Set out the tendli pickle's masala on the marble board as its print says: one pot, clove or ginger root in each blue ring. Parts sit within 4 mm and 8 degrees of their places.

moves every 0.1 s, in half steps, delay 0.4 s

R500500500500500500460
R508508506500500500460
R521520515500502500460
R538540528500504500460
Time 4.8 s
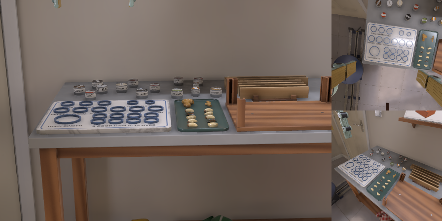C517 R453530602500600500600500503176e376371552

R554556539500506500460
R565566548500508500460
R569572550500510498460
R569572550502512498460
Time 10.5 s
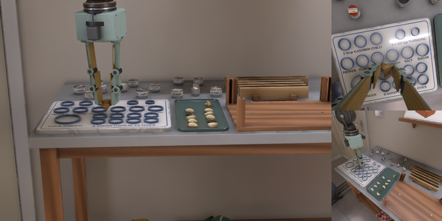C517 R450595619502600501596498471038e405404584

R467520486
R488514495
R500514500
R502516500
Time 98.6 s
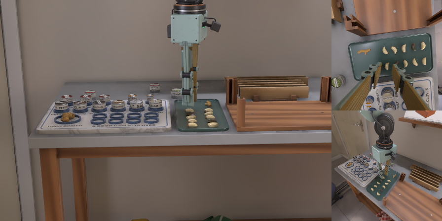C517 R515598628500600500475500403021e435439582

R500524500500502500500
R502534498
R502530498
R500518500
hold
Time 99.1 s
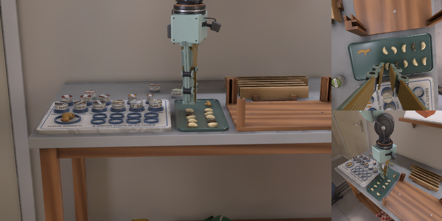C517 R515599628500600500475500403018e436441582

hold
hold
hold
R500502500500500500492
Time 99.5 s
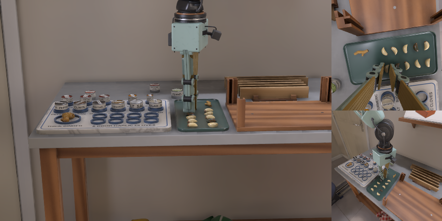C517 R515604628500600500475500403018e437444583

hold
hold
hold
R500490500
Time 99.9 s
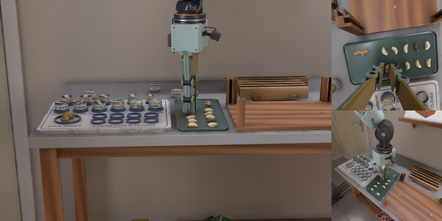C517 R515604628500600500475500403018e437443583

R500476500
R500458500
R500450500
R486452493
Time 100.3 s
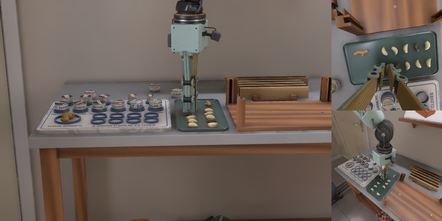C517 R515604628500600500475500403012e437443583

R465462486500496500500
R437478474500492500500
R416488465498488502500
R402494460498486502500
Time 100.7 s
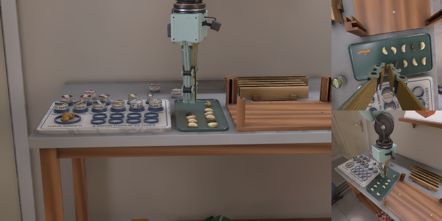C517 R515594628500600500475501403012e434436581

R398498458498484502500
R396498458498482502500
R398500458498480504500
R398500458498480504500
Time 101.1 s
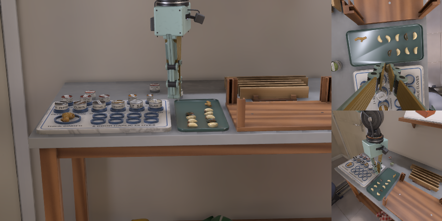C517 R501591622501600501481501402012e429426579

R398500458498482506500
R396502458498484506500
R398504458498484504500
R408510462498486504500
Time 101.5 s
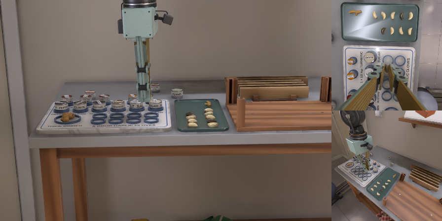C517 R480591614502600501494501400012e419413576

R428516470498490504500
R455530481498494506500
R481544491
R496544498498500504500
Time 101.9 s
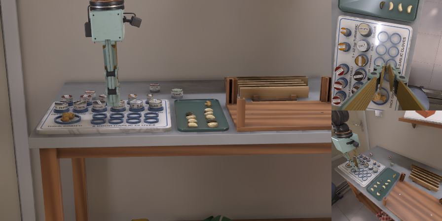C517 R457592604502600501507501400012e410402574

R502530500
R500510500
R502504500
hold
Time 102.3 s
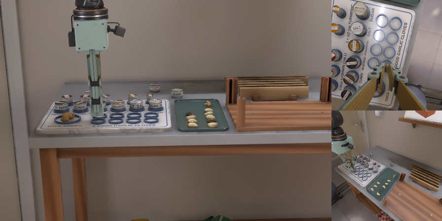C517 R451600601500600500509500400012e413406576

hold
hold
R500500500500500500508
hold
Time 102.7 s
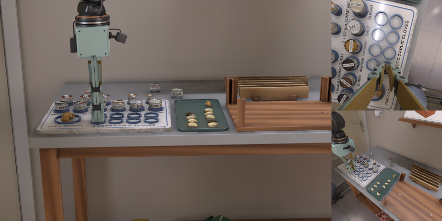C517 R452601601500600500509500400012e414407577

hold
hold
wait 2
R500496500
R498486500
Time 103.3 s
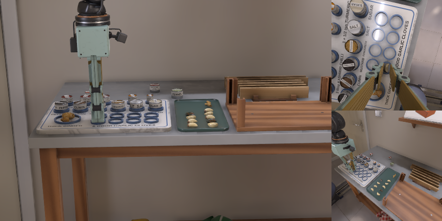C517 R452601601500600500509500400021e414407576

R512476499
R536472496500502500500
R567480492
R591488489500504500500
R605496488500506500500
R609498489500508500500
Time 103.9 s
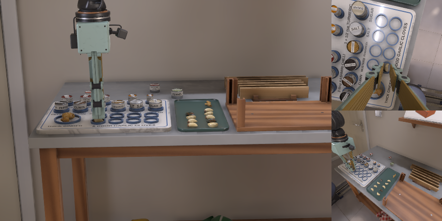C517 R454597601500600500509500400021e413405574

R609502489500508498500
R609502489500508496500
R609500489500508496500
R609500489500508496500
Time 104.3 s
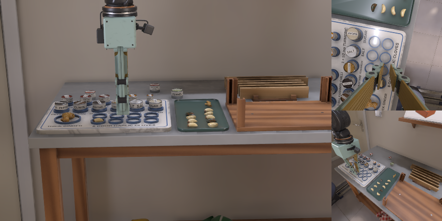C517 R472595599499600500506500400021e418408570

R605504488500506496500
R599506488500506496500
R581508491
R560512494
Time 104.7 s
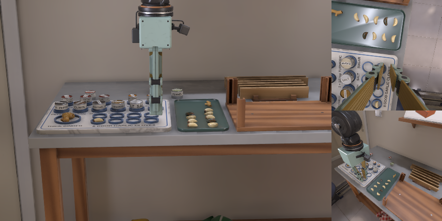C517 R497595597498600500499500400021e431419565

R536512498500502494500
R514508499
hold
hold
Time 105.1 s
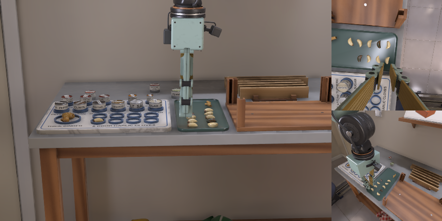C517 R513596595498600500497500400021e437427563

hold
R500518502500496498500
R500532504500494500500
R500538504500496500500
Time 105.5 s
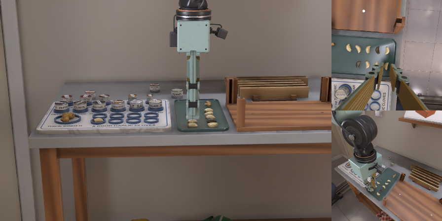C517 R516597595500600500496500400021e439430563

R502526502
R500512500
hold
hold
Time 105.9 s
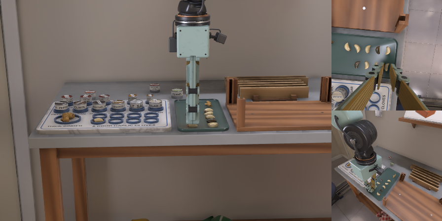C517 R516603595500600500498500400021e441433564

hold
R500502500500500500490
R500500500
hold
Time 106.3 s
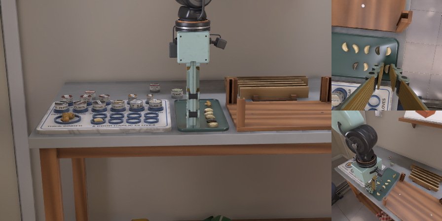C517 R516604595500600500498500400021e441434564

hold
R500496500
R500476500
R496456502
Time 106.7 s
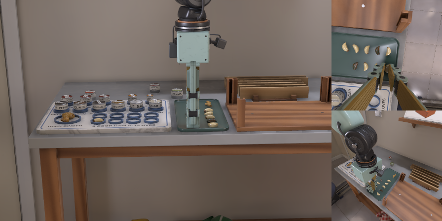C517 R516604595500600500498500400012e441434564

R476452507500498500500
R453468513500496500500
R425484521500494502500
R408492526498492502500
R398496528498492502500
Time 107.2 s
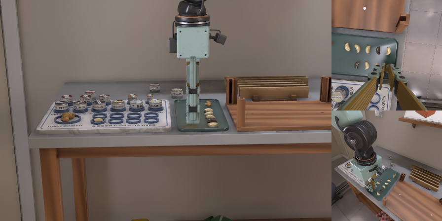C517 R515598595501600500498500400012e438428563

R396498530500490502500
R396500528500490502500
R398500530500490504500
R398500530500490504500
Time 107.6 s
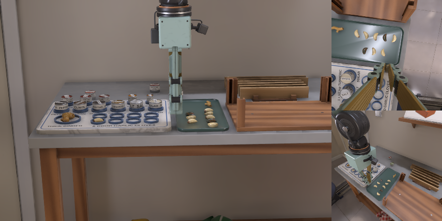C517 R499595600501600500503500400012e429419568

R398500528500490504500
R396502528500490504500
R402506528500492504500
R418514523500494504500
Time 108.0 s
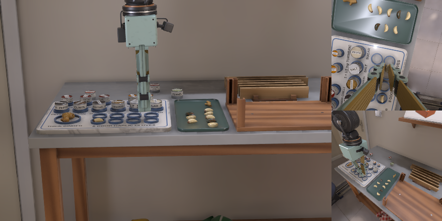C517 R478595606502600500510500401012e419411574

R439520518500496504500
R467522510
R490520503
R502516498
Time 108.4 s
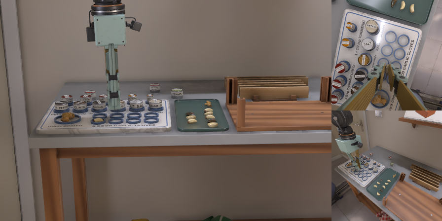C517 R457596611502600500517500401012e410407580

R502512498
hold
R500502500
hold
